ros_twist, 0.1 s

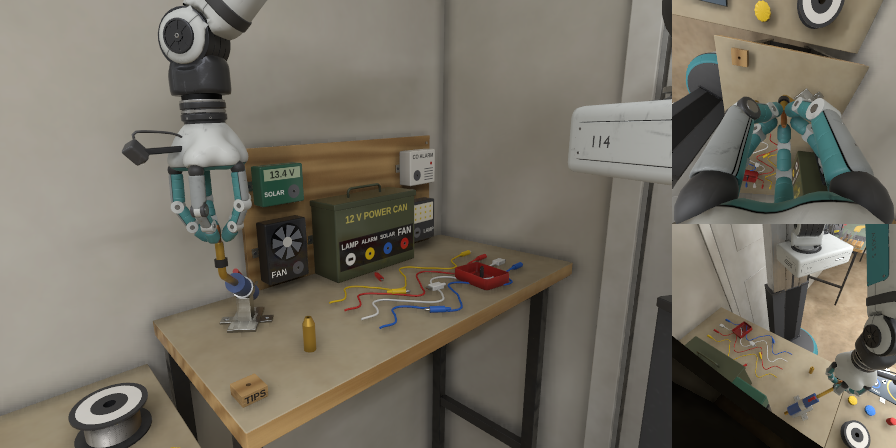R 614 -229 1058, 0 0 -100, -25 -97 0, 17, tips 0 -16 147, 15 -5 146, 10 13 147, -10 14 147, -16 -5 147. Camera 529 363 1194, -14 -96 -23, -99 15 -4

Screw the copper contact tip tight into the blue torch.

twist: {linear: {x: 0.005, y: 0.001, z: 0.000}, angular: {x: 0.00, y: 0.00, z: 1.93}}
gripper: {position: 0.017}
thumb: {thumb_x: 0.000, thumb_y: 0.000, thumb_z: 0.000}
index: {index_x: 0.000, index_y: 0.000, index_z: 0.000}
middle: {middle_x: 0.000, middle_y: 0.000, middle_z: 0.000}
ring: {ring_x: 0.000, ring_y: 0.000, ring_z: 0.000}
little: {little_x: 0.000, little_y: 0.000, little_z: 0.000}
